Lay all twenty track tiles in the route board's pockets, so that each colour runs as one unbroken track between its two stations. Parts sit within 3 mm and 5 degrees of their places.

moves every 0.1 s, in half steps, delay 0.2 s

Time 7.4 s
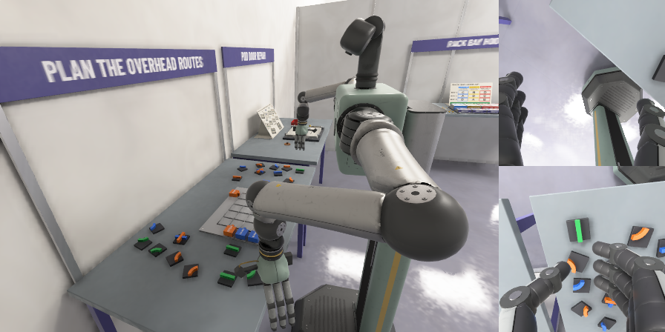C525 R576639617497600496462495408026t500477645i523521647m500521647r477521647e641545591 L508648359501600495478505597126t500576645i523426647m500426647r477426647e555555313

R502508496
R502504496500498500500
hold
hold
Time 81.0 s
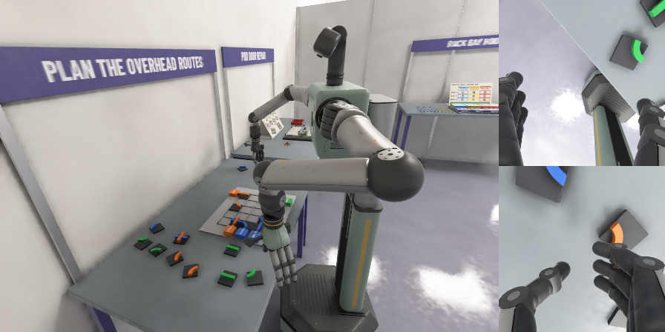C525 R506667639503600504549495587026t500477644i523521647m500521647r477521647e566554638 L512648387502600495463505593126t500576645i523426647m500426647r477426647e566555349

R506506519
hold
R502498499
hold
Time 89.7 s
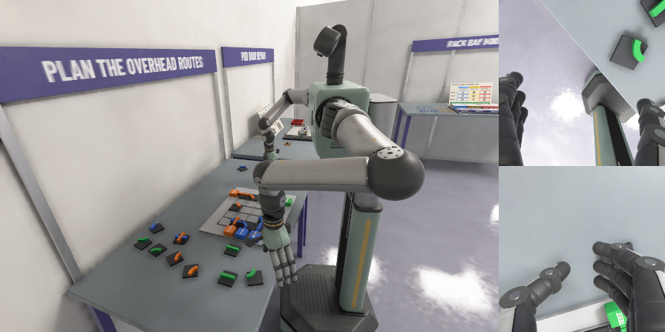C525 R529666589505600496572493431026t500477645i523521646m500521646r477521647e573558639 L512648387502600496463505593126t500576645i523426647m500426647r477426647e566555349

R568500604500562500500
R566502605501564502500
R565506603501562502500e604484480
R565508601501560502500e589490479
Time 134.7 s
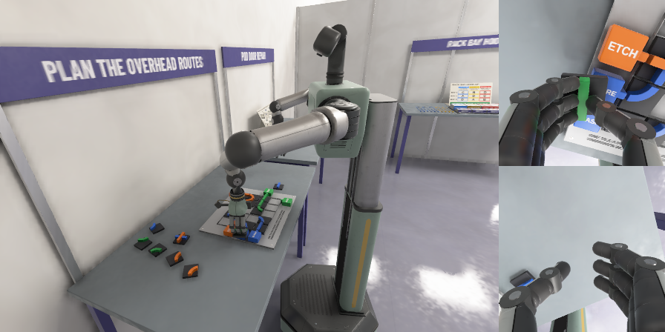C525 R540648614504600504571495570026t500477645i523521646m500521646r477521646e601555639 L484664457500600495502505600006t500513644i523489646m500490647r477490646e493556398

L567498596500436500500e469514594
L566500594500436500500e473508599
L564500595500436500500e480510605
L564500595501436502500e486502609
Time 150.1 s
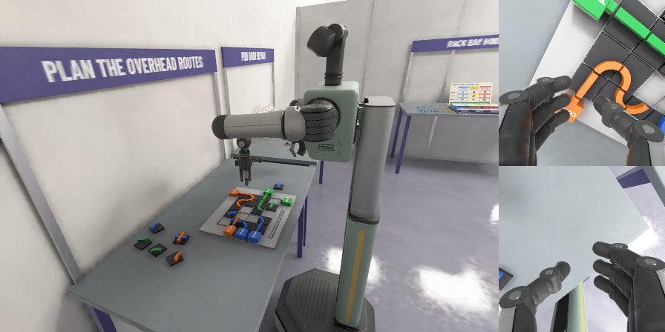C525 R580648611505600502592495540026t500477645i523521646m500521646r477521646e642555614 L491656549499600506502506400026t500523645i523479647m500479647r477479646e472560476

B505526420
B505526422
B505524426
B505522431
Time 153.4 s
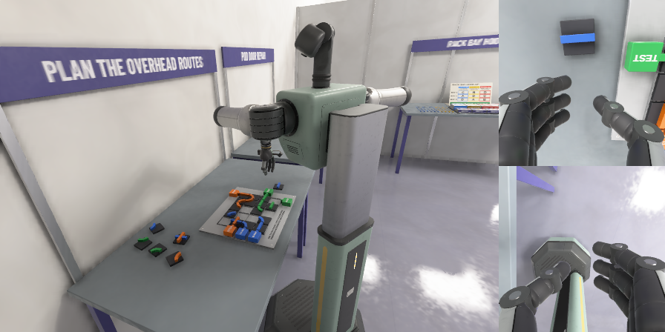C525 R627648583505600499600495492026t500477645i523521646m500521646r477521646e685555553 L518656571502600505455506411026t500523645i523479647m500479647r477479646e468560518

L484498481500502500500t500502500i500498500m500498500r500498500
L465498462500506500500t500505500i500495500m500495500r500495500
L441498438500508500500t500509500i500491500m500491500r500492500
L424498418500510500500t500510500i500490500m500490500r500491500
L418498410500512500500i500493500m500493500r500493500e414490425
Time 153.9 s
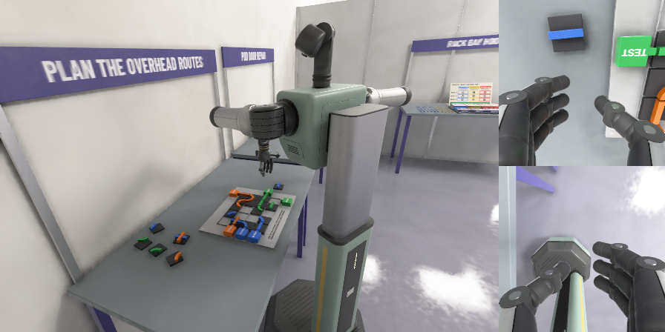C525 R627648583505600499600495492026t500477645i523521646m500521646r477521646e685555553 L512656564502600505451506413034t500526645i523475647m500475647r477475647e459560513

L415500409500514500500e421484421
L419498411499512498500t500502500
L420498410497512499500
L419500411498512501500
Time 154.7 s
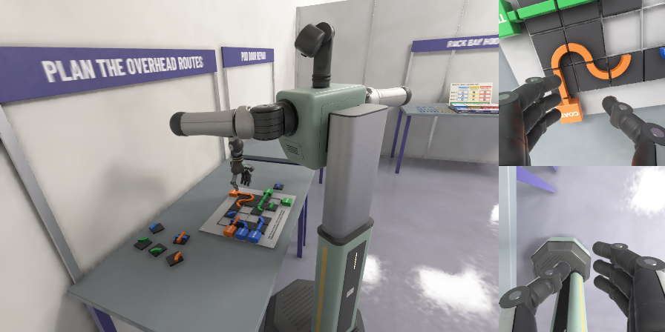C525 R627648583505600499600495492026t500477645i523521646m500521646r477521646e685555553 L475656526503600505436506423048t500533645i523468647m500468647r477468647e429556471

L419498411499512498500
L419500411499512498500
L417500412498512501500
L419500411498514501500
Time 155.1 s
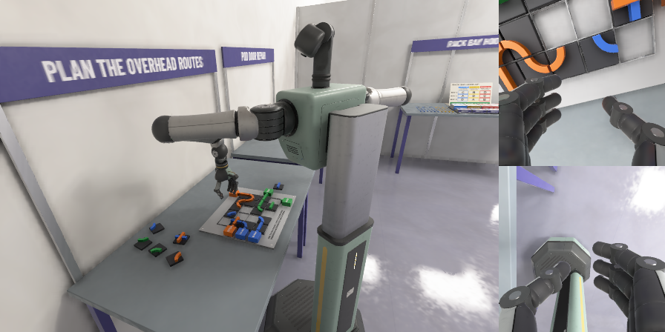C525 R627648583505600499600495492026t500477645i523521646m500521646r477521646e685555553 L457655507504600505429506429048t500533645i523468647m500468647r477468647e425554444

L418500410500514500500
L418500410500512500500
L419500411498512501500
L419504411498512501500
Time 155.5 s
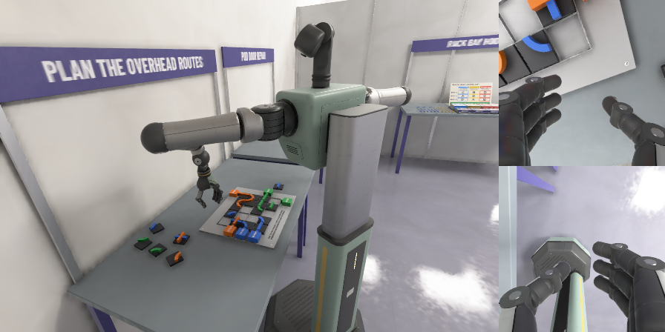C525 R627648583505600499600495492026t500477645i523521646m500521646r477521646e685555553 L439656488504600504423506437048t500533645i523468647m500468647r477468647e428554419

L418510414500512500500
L419520411500512500500
L421532417500512500500
L439542434498510501500
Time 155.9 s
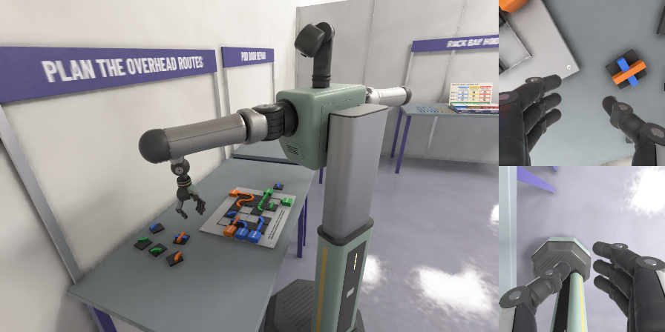C525 R627648583505600499600495492026t500477645i523521646m500521646r477521646e685555553 L421658469505600503418506444048t500533645i523468647m500468647r477468647e435554403

L462544457499506503500
L484528481
L497508495
hold
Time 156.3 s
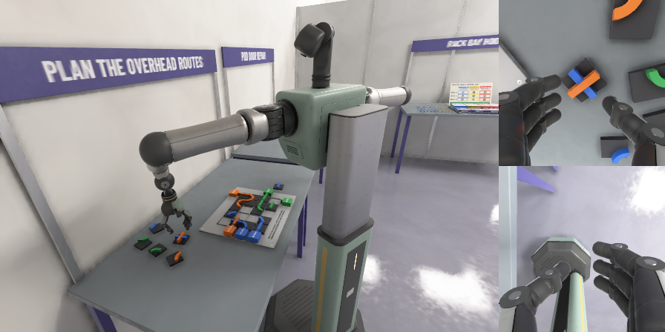C525 R627648583505600499600495492026t500477645i523521646m500521646r477521646e685555553 L411667459505600503415505448048t500533645i523468647m500468647r477468647e436555401

hold
hold
hold
hold
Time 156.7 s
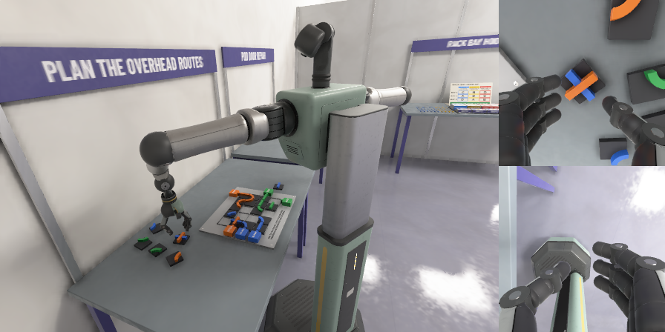C525 R627648583505600499600495492026t500477645i523521646m500521646r477521646e685555553 L412667459504600503415505448048t500533645i523468647m500468647r477468647e436555401

L503498501
L503498501
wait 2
L507524501t500498500i500502500m500502500r500502500
L513548503t500495500i500505500m500505500r500505500
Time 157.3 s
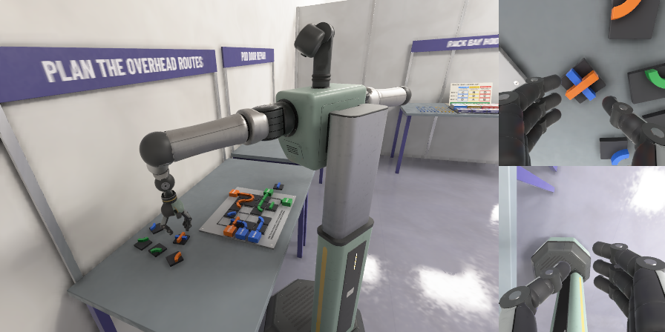C525 R627648583505600499600495492026t500477645i523521646m500521646r477521646e685555553 L412667460504600503415505448048t500533645i523468647m500468647r477468647e436555401

L510546502i500505500m500505500
L504528500t500495500i500505500m500505500r500505500
L501516497t500495500i500505500m500505500r500505500
L501508497t500495500i500505500m500505500r500505500
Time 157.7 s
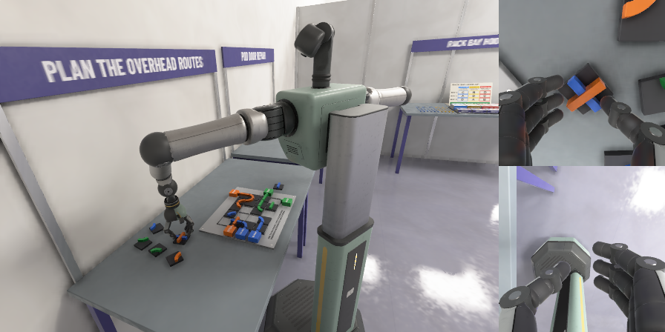C525 R627648583505600499600495492026t500477645i523521646m500521646r477521646e685555553 L413675460504600502415505448040t500530645i523472647m500472647r477472647e434556405

L502504499t500495500i500505500m500505500r500505500
Lt500495500i500502500m500505500r500505500
Lt500495500i500500499m500505500r500505500
Lt500499500m500505500r500499500
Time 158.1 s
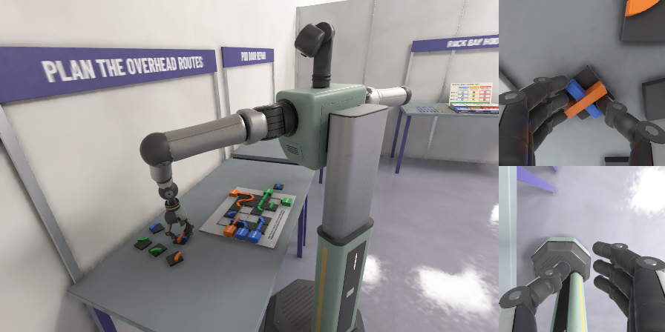C525 R627648583505600499600495492026t500477645i523521646m500521646r477521646e685555553 L413676460504600503415504448030t500526645i523476647m500478647r477477647e433557406

Lm500505500r500499500
Lm500505500
Li500499501m500505500
Lt500499500m500501500r500502500
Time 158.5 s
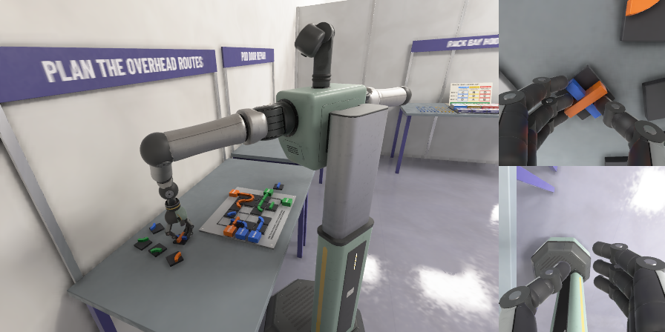C525 R627648583505600499600495492026t500477645i523521646m500521646r477521646e685555553 L413676460504600502415504448023t500524645i523476646m500484647r477477647e433557406

Lt500490497i500504499m500504498r500506498
Lt500482493i500509497m500509496r500510497
Lt500476490i500512496m500512495r500512496
Lt500478491r500512496
L502498499m500512495r500513496
L502492499
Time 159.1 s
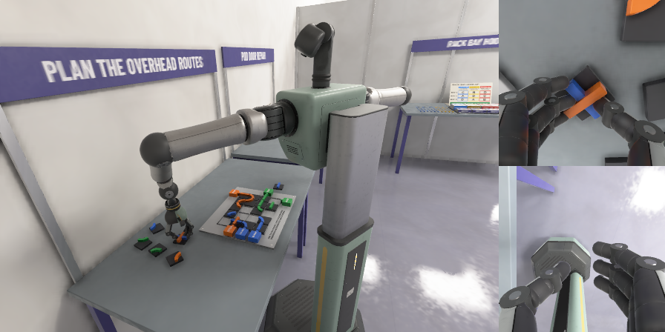C525 R627648583505600499600495492026t500477645i523521646m500521646r477521646e685555553 L413677460504600503415505448018t500521644i523477646m500485646r477479646e433557406

L502484499
L501466497
L504452500
L521452510500502500500
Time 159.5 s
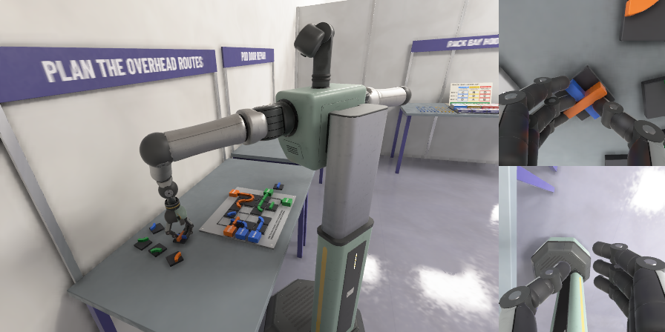C525 R627648583505600499600495492026t500477645i523521646m500521646r477521646e685555553 L413673460504600503415505448018t500521644i523477646m500485646r477479646e434556404

L542460521500504500500
L570472536500504500500
L595482550500506500500
L609492554499508498500
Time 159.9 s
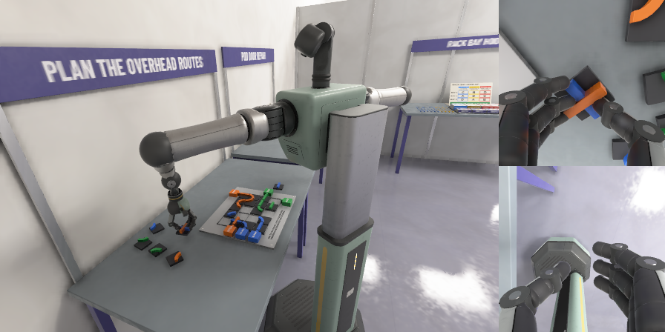C525 R627648583505600499600495492026t500477645i523521646m500521646r477521646e685555553 L422665465504600503414505450018t500521644i523477646m500485646r477479646e436555402

Re499500503 L607496555499506498500e476502553
L608498553500506500500e470500565
L603498553500506500500
L606500553502508499500
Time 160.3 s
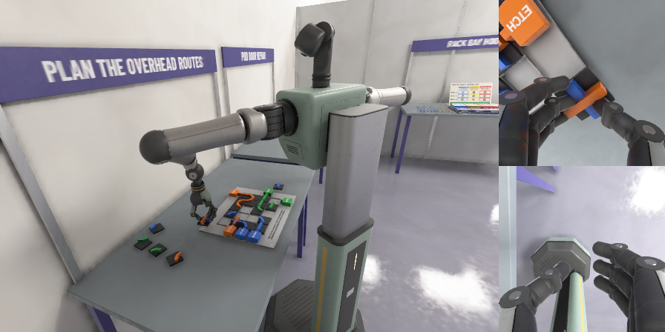C525 R627648583505600499600495492026t500477645i523521646m500521646r477521646e685555553 L448664478504600502411504455018t500521644i523477646m500486646r477479646e431555412

L609502554502508499500
L608504553500506500500e480514627
L603504553500506500500
L579506540
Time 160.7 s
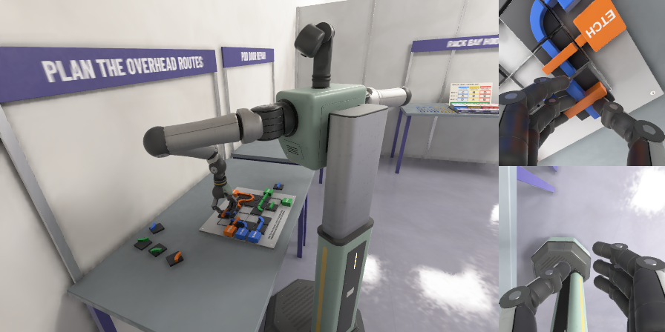C525 R627648583505600499600495492026t500477645i523521646m500521646r477521646e685556553 L468665489504600502409504459018t500521644i523477646m500486646r477479646e425558435

L553508525501504497500
L522506509
L506502499
hold
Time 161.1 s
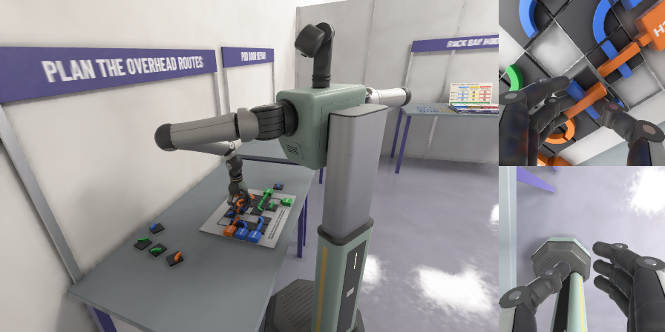C525 R627648583505600499600495492026t500477645i523521646m500521646r477521646e685556553 L480666495505600502408505461018t500521644i523477646m500486646r477479646e426562452

hold
hold
hold
hold
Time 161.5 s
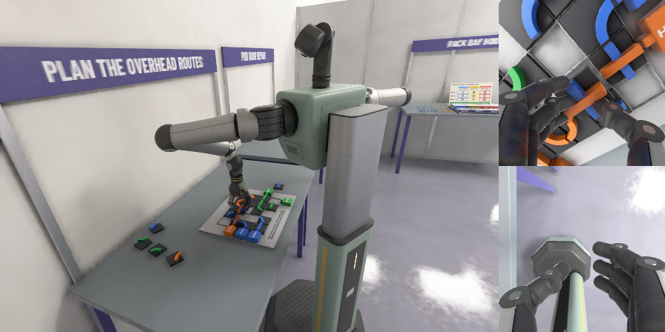C525 R627648583505600499600495492026t500477645i523521646m500521646r477521646e685556553 L480666495505600502408505461018t500521644i523477646m500486646r477479646e426562451

L496498497
hold
L499500498
hold
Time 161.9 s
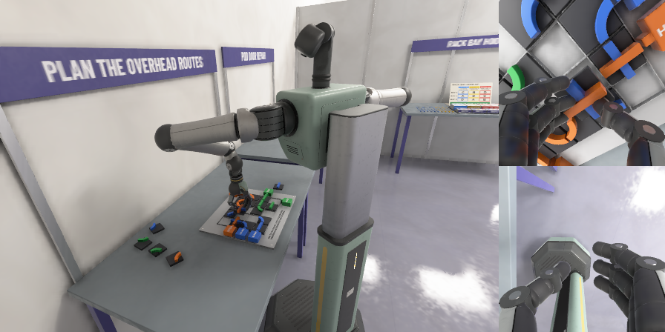C525 R627648583505600499600495492026t500477645i523521646m500521646r477521646e685556553 L480666495505600502408505461018t500521644i523477646m500486646r477479646e426562451

hold
L503504496499498503500
L504512495500496504500
L504522495
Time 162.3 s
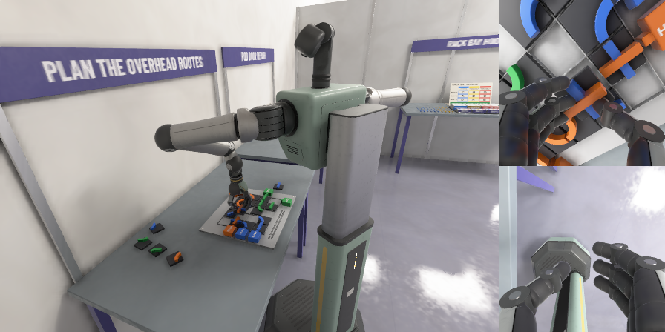C525 R627648583505600499600495492026t500477645i523521646m500521646r477521646e685556553 L480667495504600502408504460018t500521644i523477646m500486646r477479646e426562452

L503526496
L501524497
L501520497
L500516496
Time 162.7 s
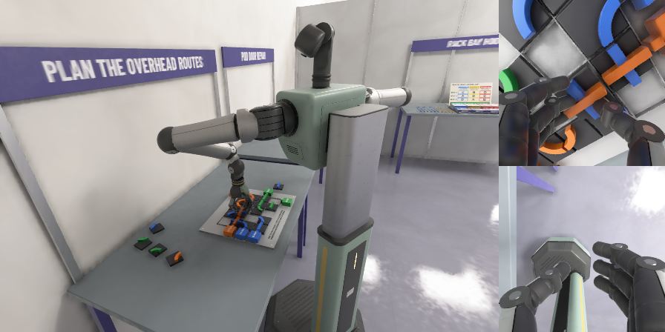C525 R627648583505600499600495492026t500477645i523521646m500521646r477521646e685556553 L481672495503600502409504460018t500521644i523477646m500486646r477479646e426566453

L499512498500500500500
L499506498
hold
hold
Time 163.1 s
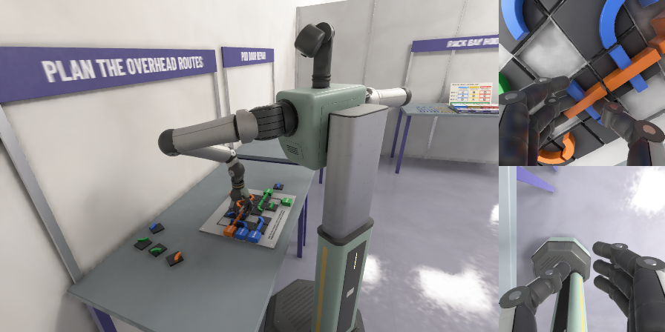C525 R627648583505600499600495492026t500477645i523521646m500521646r477521646e685556553 L481674495503600502409504460018t500521644i523478646m500486646r477479646e427567454

Lt500490497i500505499m500506498r500507498
L501500497t500501500i500501500m500501500r500501500
Li500499500m500499500r500499500
L499498498
Lt500500499i500499500m500499500r500499500
Lt500501500i500499500m500499500r500499500
Lt500505500i500495500m500494500r500495500
Lt500509501i500490501m500487500r500492500
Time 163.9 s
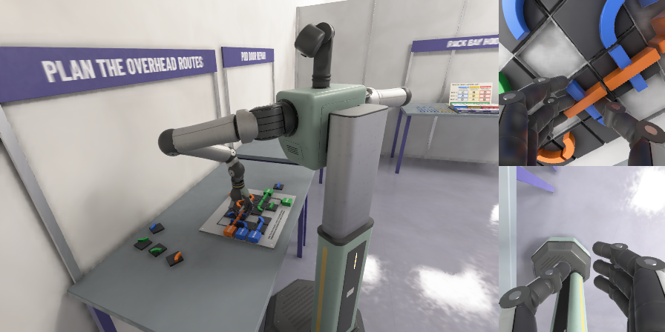C525 R627648583505600499600495492026t500477645i523521646m500521646r477521646e685556553 L481674495503600502409504460022t500524644i523476646m500484646r477477647e427567454

Lt500510501m500485500r500492500
Lt500505501i500496500m500491500r500496500
L501496497t500499500i500502500m500503500r500503500
L501484497t500496500i500507500m500505500r500505500
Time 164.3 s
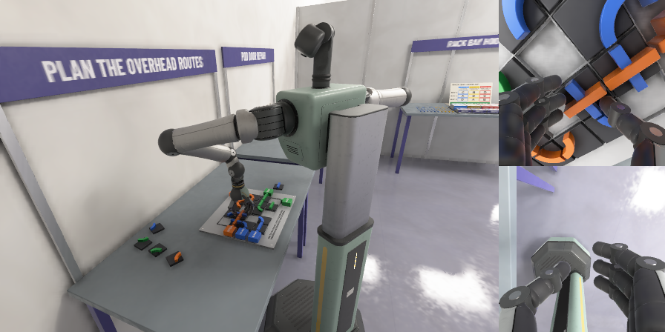C525 R627648583505600499600495492026t500477645i523521646m500521646r477521646e685556553 L481674495503600502409504460044t500532645i523467647m500470647r477469647e427567454

L497472495500498500500t500495500i500510500m500505500r500505500
L482468487500492500500t500496500i500505500m500505500r500505500
L460472475500484500500t500496500i500505500r500505500
L431480457500472500500t500496500i500504500r500505500e494470400
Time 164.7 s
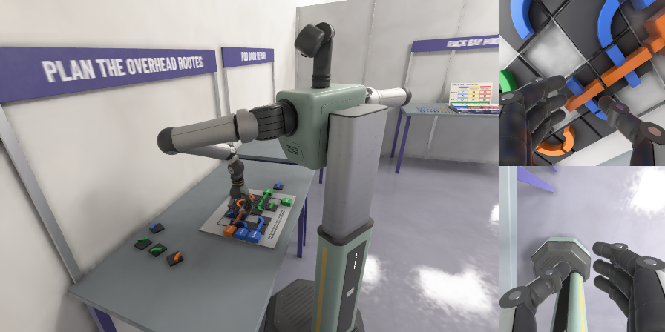C525 R627648583505600499600495492026t500477645i523521646m500521646r477521646e685556553 L479669494503600502410503457034t500528645i523475646m500476647r477474647e426564450

L407488442500462500500t500499500i500501500m500501500r500501500e502470368
L396494434500458500500t500494498i500503499m500504499r500503499e515474362
L394498433500456500500t500499500i500501500m500501500r500501500e526480376
L396500437500456500500t500498500r500501500
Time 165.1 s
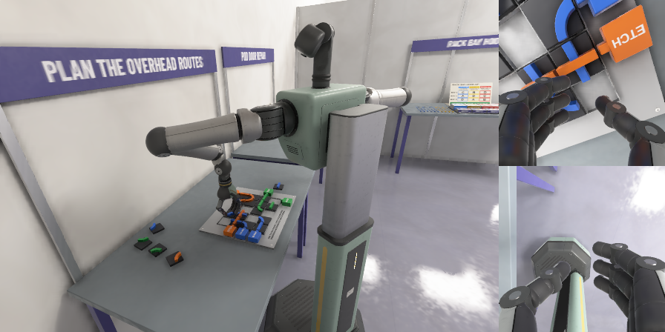C525 R627648583505600499600495492026t500477645i523521646m500521646r477521646e685556553 L460666483503600503424504435028t500525644i523478646m500479646r477478646e427558425

L394500438500456500500t500493498i500504499m500503499r500504499
L397500436501458502500t500501501i500500501m500499500r500500501
L398500438501458502500t500499500i500501500m500501500r500501500
L396500437500456500500t500502502i500498501m500498501r500498501
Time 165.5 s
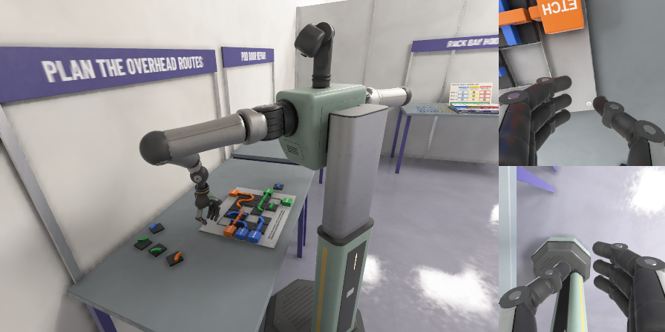C525 R627648583505600499600495492026t500477645i523521646m500521646r477521646e685556553 L438666469502600504448504415021t500520643i523481646m500481646r477481646e434555404

L396500437500456500500t500501501i500499500r500499500
L396500437500456500500
L396502438501458502500
L397506436499458503500
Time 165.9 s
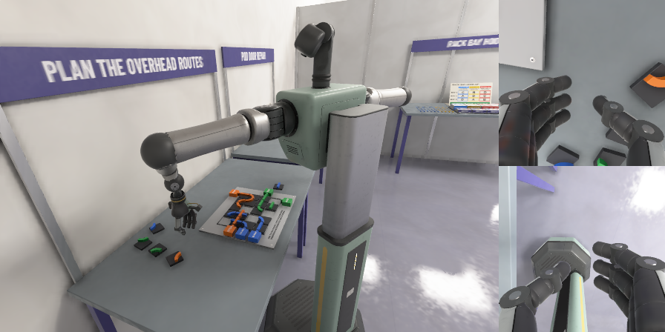C525 R627648583505600499600495492026t500477645i523521646m500521646r477521646e685556553 L415667456502600505479505402025t500522645i523479647m500480647r477479647e439554396

L403508437498458501500
L423510454500468500500
L450512469501480502500
L478506484499490503500
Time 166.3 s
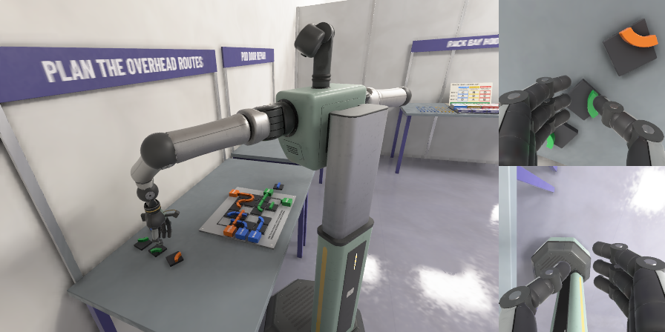C525 R627648583505600499600495492026t500477645i523521646m500521646r477521646e685556553 L394669444501600505508505400025t500522645i523479647m500480647r477479647e438554397

L495500496
hold
hold
hold
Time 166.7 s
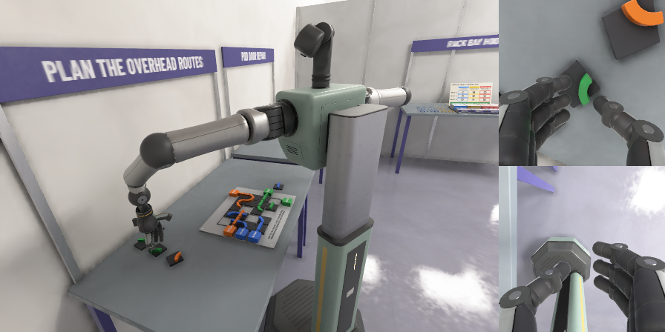C525 R627648583505600499600495492026t500477645i523521646m500521646r477521646e685556553 L391670442499600505512505401025t500522645i523479647m500480647r477479647e438555398

hold
hold
L504498500
hold
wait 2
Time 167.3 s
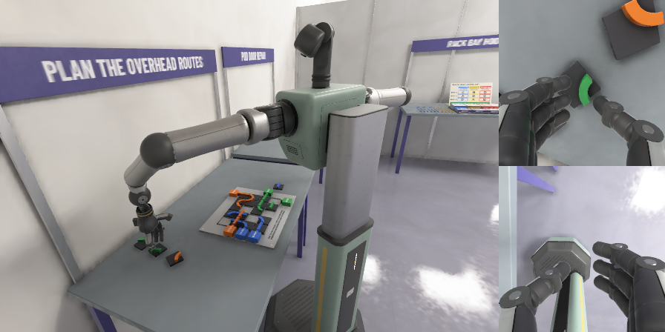C525 R627648583505600499600495492026t500477645i523521646m500521646r477521646e685556553 L391670442499600505512505401025t500522645i523479647m500480647r477479647e438555398

L501514497t500496500i500504500m500504500r500504500
L498528496t500495500i500505500m500505500r500505500
L499528498t500495500i500505500m500505500r500505500
L501522497t500495500i500505500m500505500r500505500
